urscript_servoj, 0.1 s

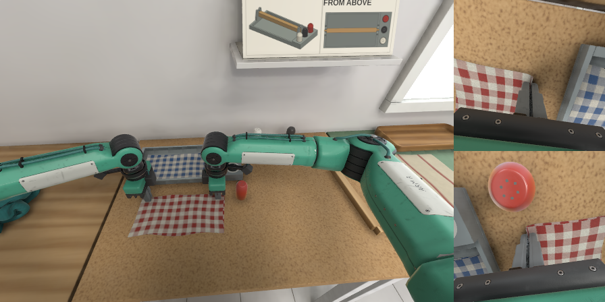R joints 77 20 -89 101 78 -89 -7, 521 -6 16, -1 0 -100, -100 3 1, 2. L joints 80 50 -92 111 80 -83 -30, 530 230 16, 0 0 -100, 100 -4 0, 2. Torso joints 542. Base. Head -5 42. Camera 139 -5 560, 74 -6 -67, -8 -100 0
servoj([1.3483, 0.3523, -1.5553, 1.7697, 1.3564, -1.5522, -0.1203]) # right
rq_move(250) # right
servoj([1.3988, 0.8742, -1.6134, 1.9455, 1.4006, -1.4512, -0.5248]) # left
rq_move(251) # left
set_torso([0.542])
set_base([0.000, 0.000, 0.0000])
set_head([-0.0786, 0.7288])

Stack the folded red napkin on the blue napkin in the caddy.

servoj([1.3570, 0.3538, -1.5478, 1.7759, 1.3664, -1.5616, -0.1175]) # right
rq_move(253) # right
servoj([1.4092, 0.8764, -1.6056, 1.9522, 1.4117, -1.4640, -0.5227]) # left
rq_move(253) # left
set_base([0.000, 0.000, 0.0001])
set_head([-0.0815, 0.7294])
